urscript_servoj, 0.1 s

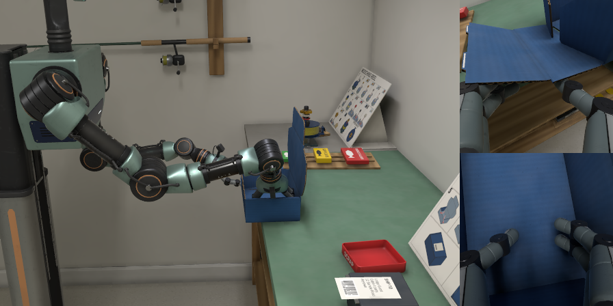R joints 39 -7 65 27 -91 12, 640 -56 23, 15 53 -83, 99 -12 10, 43, tips 0 -30 145, 12 29 147, -12 30 146. L joints -9 9 107 39 -35 43, 568 204 8, 86 -33 -39, -43 -87 -23, 43, tips 0 31 146, 12 -29 146, -12 -29 147. Torso joints 713. Base. Camera 457 -1493 664, 3 95 -31, 100 -4 -2
servoj([0.6761, -0.1150, 1.1268, 0.4631, -1.5944, 0.2131]) # right
rq_move(168) # right
set_thumb([0.000, -0.030, 0.145]) # right
set_index([0.012, 0.029, 0.147]) # right
set_middle([-0.012, 0.030, 0.146]) # right
servoj([-0.1594, 0.1643, 1.8685, 0.6796, -0.6142, 0.7567]) # left
rq_move(169) # left
set_thumb([0.000, 0.031, 0.146]) # left
set_index([0.012, -0.029, 0.146]) # left
set_middle([-0.012, -0.029, 0.147]) # left
set_torso([0.713])
set_base([0.000, 0.000, 0.0000])

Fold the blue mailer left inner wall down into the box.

servoj([0.6647, -0.1147, 1.1177, 0.4502, -1.5799, 0.2005]) # right
rq_move(153) # right
set_thumb([0.000, -0.037, 0.147]) # right
set_index([0.012, 0.030, 0.147]) # right
set_middle([-0.012, 0.032, 0.147]) # right
servoj([-0.1212, 0.1867, 1.9040, 0.6888, -0.7054, 0.5846]) # left
rq_move(168) # left
set_index([0.012, -0.029, 0.147]) # left
set_base([0.000, 0.000, -0.0002])
